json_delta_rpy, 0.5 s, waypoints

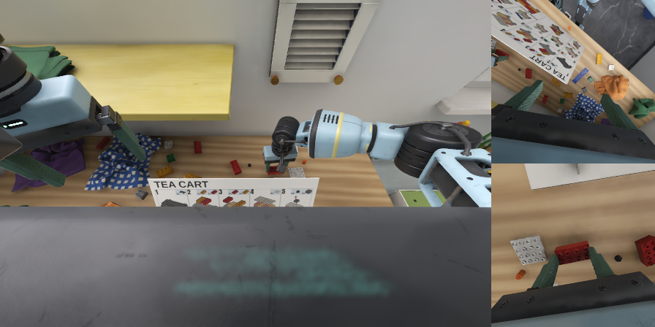R 468 -121 53, 1 0 -100, -11 99 0, 57. L 259 234 403, 0 -1 -100, -40 92 -1, 110. Base. Head 0 57. Camera 119 1 621, 54 0 -84, 0 -100 0

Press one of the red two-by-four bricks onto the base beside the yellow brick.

{"right": {"position": {"x": -23.8, "y": -141.7, "z": 25.0}, "rotation": {"roll": 0.2, "pitch": 0.2, "yaw": 30.5}, "grip": 0.38}, "left": {"position": {"x": -0.1, "y": -0.8, "z": 0.0}, "rotation": {"roll": 0.2, "pitch": -0.3, "yaw": 0.2}}, "base": {"forward": -0.3, "left": -0.3, "turn_left": 0.0}, "head": {"pan": 0.1, "tilt": -0.1}}
